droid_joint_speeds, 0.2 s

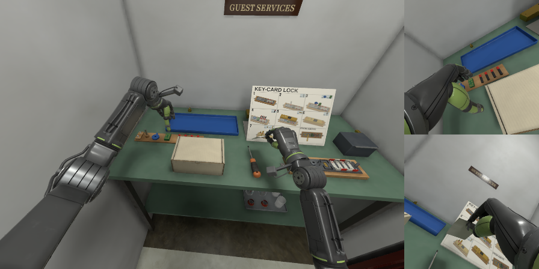R joints 1 18 14 116 31 -28 -8, 547 -326 1036, 82 2 -57, 57 -1 82, 0, tips 16 41 124, 17 51 125, 7 45 63, -10 43 56, -22 42 51. L joints 68 8 -38 62 35 -83 28, 665 76 1047, -8 -14 -99, -99 9 7, 80, tips 15 1 125, 21 -94 126, 4 -94 125, -12 -95 122, -28 -96 107. Torso joints 475. Base. Head -6 41. Camera 107 -4 1452, 75 -8 -66, -11 -99 0

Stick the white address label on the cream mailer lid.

[0.03, 0.00, -0.01, -0.05, 0.01, 0.01, 0.01, 1.00, 0.000, 0.000, 0.000, 0.000, 0.000, 0.000, 0.000, 0.000, 0.000, 0.000, 0.000, 0.000, 0.000, 0.000, 0.000, 0.02, -0.03, -0.01, -0.08, 0.00, 0.03, -0.02, 0.17, 0.000, 0.000, 0.000, 0.000, 0.000, 0.000, 0.000, 0.000, 0.000, 0.000, 0.000, 0.000, 0.000, 0.000, 0.000, 0.000, -0.054, 0.108, 0.24, 0.00, 0.00]
